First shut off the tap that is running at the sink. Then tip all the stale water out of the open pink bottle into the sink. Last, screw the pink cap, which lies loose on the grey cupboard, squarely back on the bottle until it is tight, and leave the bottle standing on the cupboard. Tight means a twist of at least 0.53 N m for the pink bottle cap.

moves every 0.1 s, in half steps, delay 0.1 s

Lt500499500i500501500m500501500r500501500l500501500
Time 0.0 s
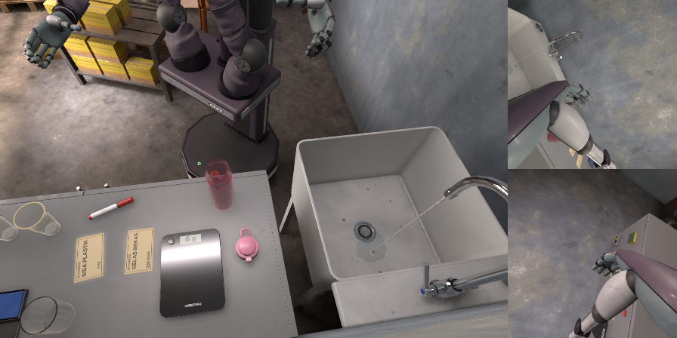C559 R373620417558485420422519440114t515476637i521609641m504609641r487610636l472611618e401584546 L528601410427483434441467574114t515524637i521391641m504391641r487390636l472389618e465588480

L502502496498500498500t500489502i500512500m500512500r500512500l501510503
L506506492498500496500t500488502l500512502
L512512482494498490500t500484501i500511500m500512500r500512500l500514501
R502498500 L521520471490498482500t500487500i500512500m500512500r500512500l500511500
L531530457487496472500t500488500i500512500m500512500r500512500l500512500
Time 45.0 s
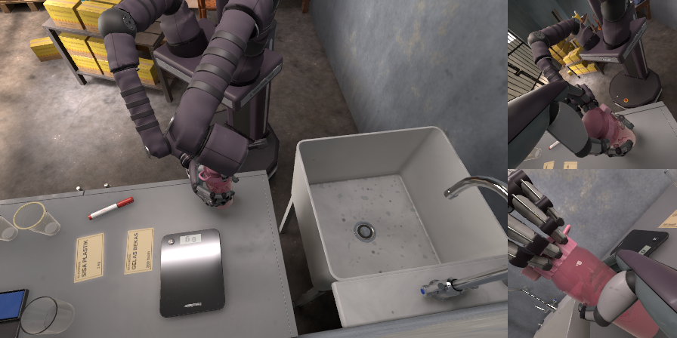C559 R488685344595504469468501405025t516516638i521560639m504552640r488562635l473578620e406625441 L479661346499600500537500407057t520494640i520422641m504422641r487430636l473429621e504583407

L500500502500556498500
L500500502500552498500t490455487i500529492
Rt500529495i498480494m500488495r501491496 L500500502500548498500
L500500502500544498500t488455487
L500500502500534500500t486455487i500530492r501504499
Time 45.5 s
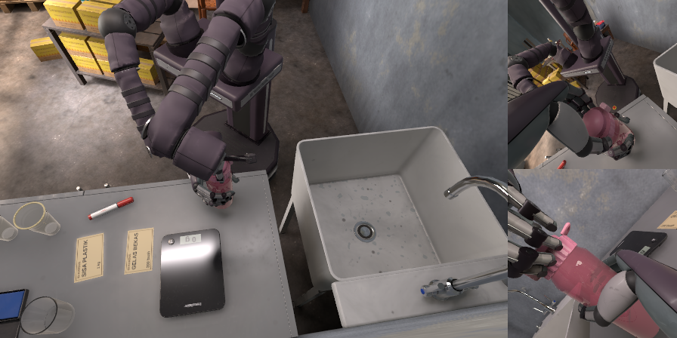C559 R488685344594504467467500406026t516515638i521560640m504551640r488561635l473578620e406625441 L479661346500600500507500400056t522493640i520422641m503422641r487431636l473429621e501585405

hold
hold
R500498504 Lt484455487
hold
hold
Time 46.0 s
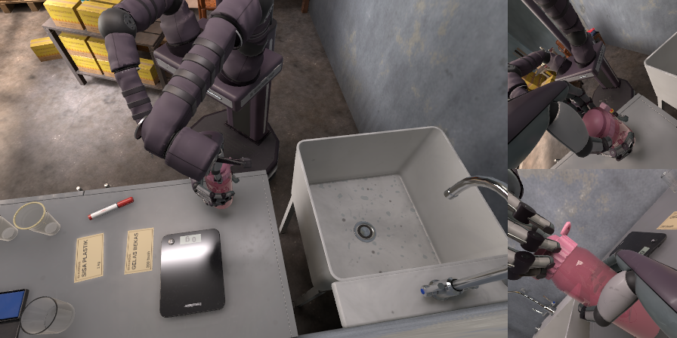C559 R488685343594504466466500406026t516515638i520560640m504551640r488561635l473577620e406625441 L479661346500600500501500400056t522493640i520422641m503422641r487431636l473429621e500585404

Rt499515498i499489497m501494497r500496498l500498500 Lt494477497i501515497m501509498r501502500
Rt500499500i500499500m500500501r500500501l500501500 Lt501500500i500500501m500501500r500501500
Rt500498500i500502500m500502500r500502500l500502500 Lt500502500i500498500m500498500r500498500l500498500
Rt500496500i500503500m500503500r500504500l500504500 Lt498504500i500496500m500495500r500495500l500495500
Rt499490501i500510500m500515500r500507499l500507500 Lt495511499i500490499m501490500r500488500l500485500
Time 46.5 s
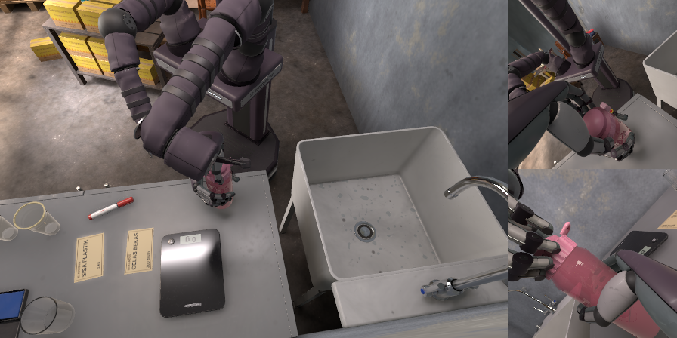C559 R488685344595504468468500405033t517512638i520564640m504555641r488564635l473580620e406625441 L480661346500600500498500400062t524497640i520419641m503420641r487429636l473427621e500585404

Rt498477501i500525500m500532499r500525500l500520500 Lt493521498i500479499m501479499r501478501l500472500
Rt499469500i500533500m500542499r500531501l499530497 Lt494519499i500480499m501480499r500473500l500475500
Rt500474497i500530499m500530500r500524501l499521498 Lt496510500i500490500m500489500
Rt500487497i500516499m500519499r500518500 Lm500497500r500491499l500497500
Rt500497499i500506500m500508500 Ll500498500
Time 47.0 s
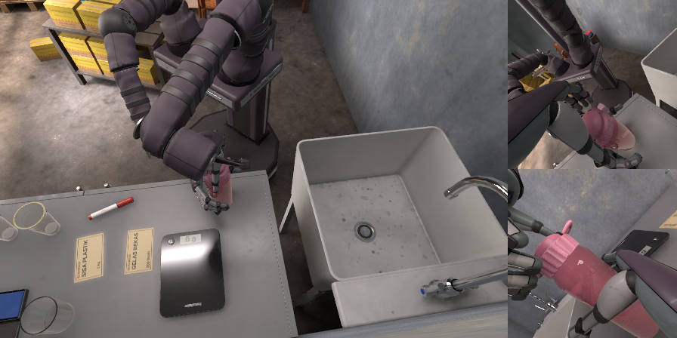C559 R488685344595504469469500405114t515475637i521605640m504603640r488603636l472611618e406625441 L480661346500600500497500400106t516519639i520398641m504398640r488398636l472397621e500585405

Rl501497502 Lt499500500l500498500
Rt500503501 Lt499500500
Rt500503501
hold
hold
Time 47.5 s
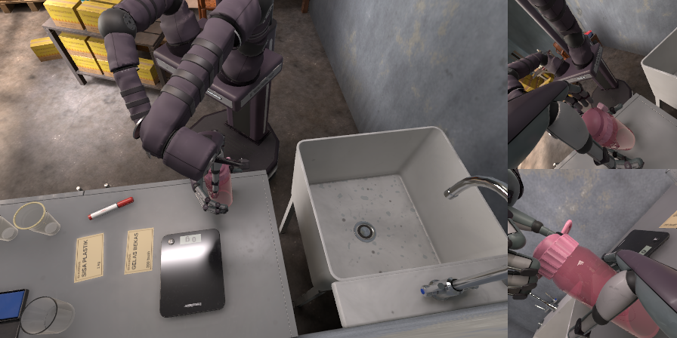C559 R488685344595504469469500405112t515479638i521605640m504605641r488606636l472608620e406625441 L480661346500600500497500400106t515519640i520398641m504398640r488398636l472395621e500585405

hold
L500494504
R498498504 L500492504
L500480504498500500500
L500464504
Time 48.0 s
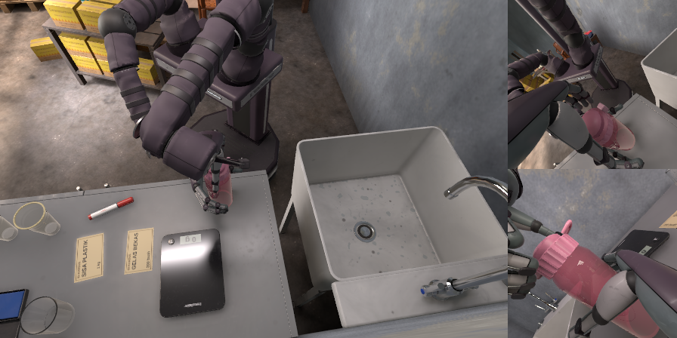C559 R488685344595504469469500405112t515479638i521605640m504605641r488606636l472608620e406625441 L480660346500600500497500400106t515519640i520398641m504398640r488398636l472395621e500585405

L502444508494500502500
L504430516488496504500
L503422524478494509500
L505424534470490513500
L507428542462488517500
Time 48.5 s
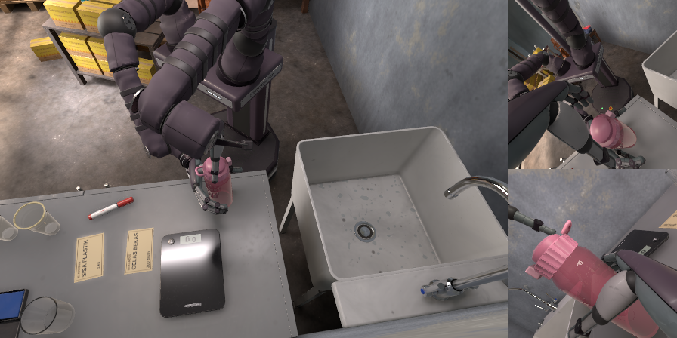C559 R488685344595504469469500405112t515479638i521605640m504605641r488606636l472608620e406625441 L480648348496599491500491400106t515519640i520398641m504398640r488398636l472395621e505578413

L511434546458486519500
R498498502 L511438546458486519500
L509444544460486517500
R496498504 L507454536468488515500
R494498504 L505466528476492511500
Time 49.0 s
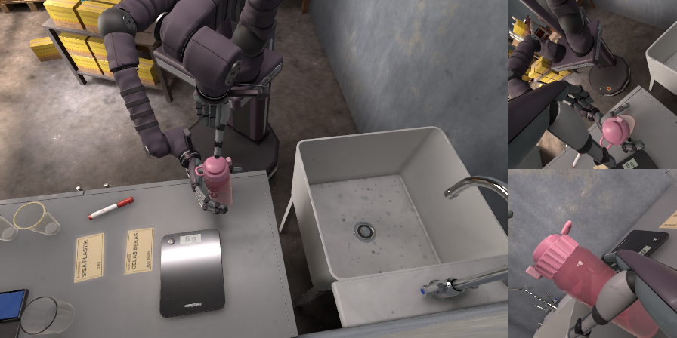C559 R487685344595504469469500405112t515479638i521605640m504605641r488606636l472608620e406625441 L481637354487592463511465407106t515518640i520398641m504398640r488398636l472395621e518567435

R484498508 L503476520484494508500
R474496511
R454494517
R433492524
R413490532
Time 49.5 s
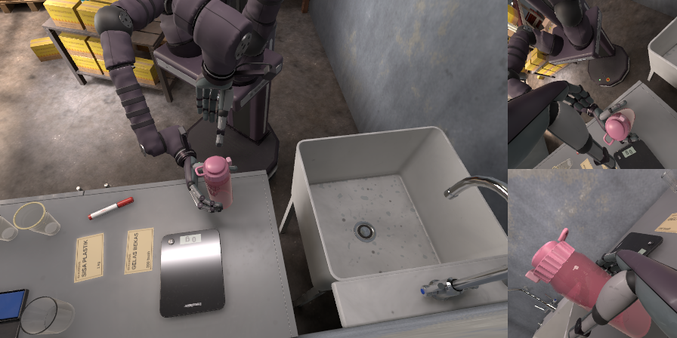C559 R481685346595504469469500405112t515479638i521605640m504605641r488606636l472608620e402623442 L482634356485589457515459410106t515518640i520398641m504398640r488398636l472395621e521566441

R395486537
R389482541
R391482539
R407484536
R431488526
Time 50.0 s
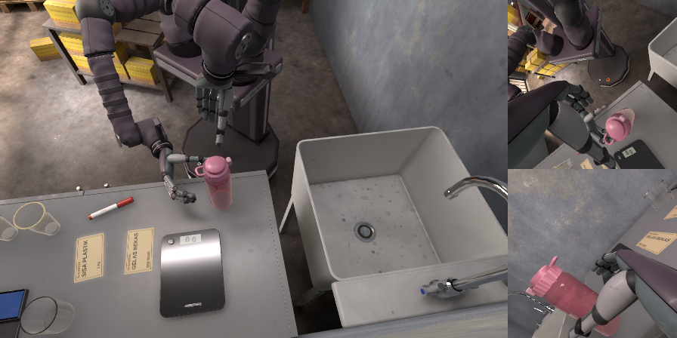C559 R461682352595504469469500405112t515479638i521605640m504605641r488606636l472608620e390617449 L482634356485589457515459410106t515518640i520398641m504398640r488398636l472395621e521566441

R456492519
R476494511
hold
hold
hold
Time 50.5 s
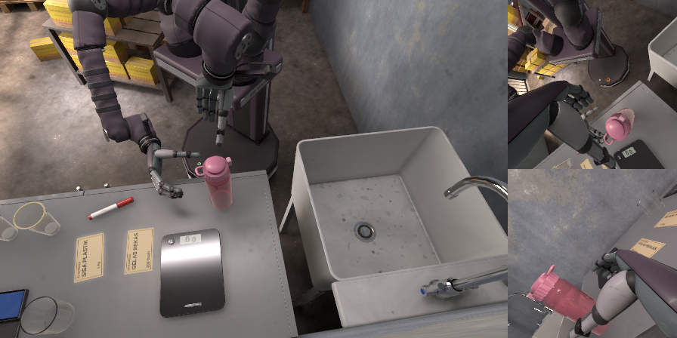C559 R456681354595504469469500405112t515479638i521605640m504605641r488606636l472608620e387615451 L482634356485589457515459410106t515518640i520398641m504398640r488398636l472395621e521566441

hold
hold
hold
hold
hold
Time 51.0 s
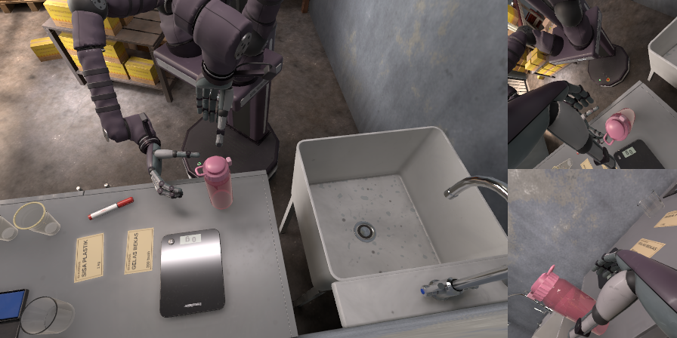C559 R456681354595504469469500405112t515479638i521605640m504605641r488606636l472608620e387615451 L482634356485589457515459410106t515518640i520398641m504398640r488398636l472395621e521566441

hold
hold
hold
hold
hold
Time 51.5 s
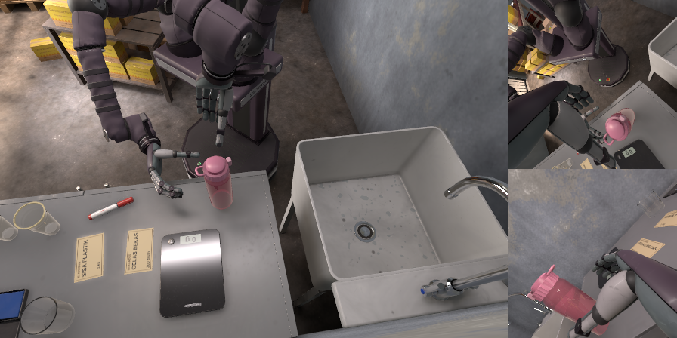C559 R456681354595504469469500405112t515479638i521605640m504605641r488606636l472608620e387615451 L482634356485589457515459410106t515518640i520398641m504398640r488398636l472395621e521566441

hold
hold
hold
hold
hold
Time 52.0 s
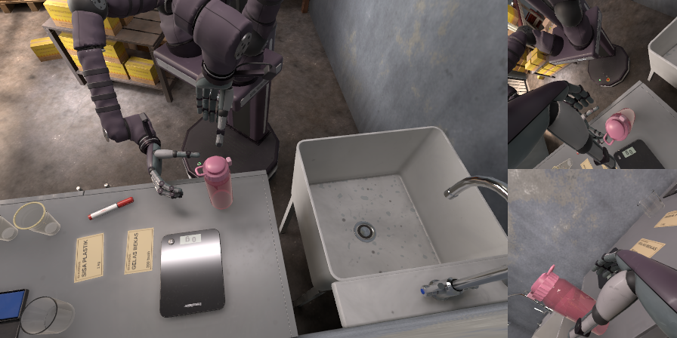C559 R456681354595504469469500405112t515479638i521605640m504605641r488606636l472608620e387615451 L482634356485589457515459410106t515518640i520398641m504398640r488398636l472395621e521566441

done
